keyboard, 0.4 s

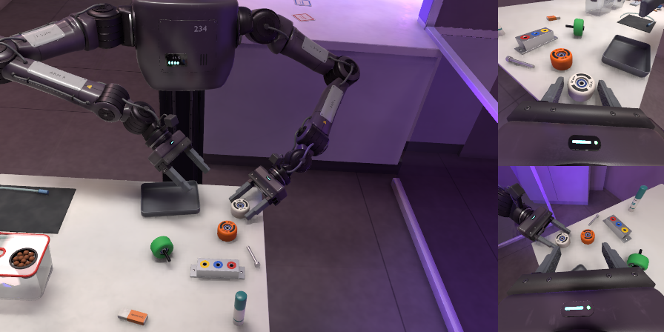R -71 769 887, 73 57 -37, -44 -3 -90, 80. L 54 878 901, -74 43 -53, -58 0 81, 66. Camera 901, 5 63 78, 100 -9 0

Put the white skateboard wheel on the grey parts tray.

R> d16 f10 w11 e1 l2 L> d21 r48 s5 i9 q5 l2
